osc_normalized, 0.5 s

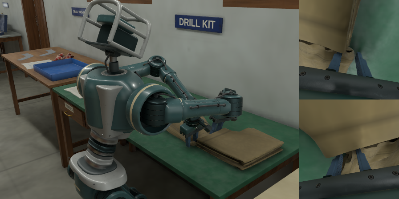R 531 -76 818, -18 21 -96, -98 -4 17, 33. L 370 -78 818, 16 20 -97, -99 4 -16, 33. Base. Camera -523 -1006 1519, 54 76 -35, 81 -59 -4

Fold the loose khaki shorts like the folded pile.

[-0.029, 0.005, -0.013, -0.001, 0.004, 0.000, 0.63, 0.027, 0.001, -0.007, -0.001, -0.002, 0.000, 0.65, 0.000, 0.000, 0.000]
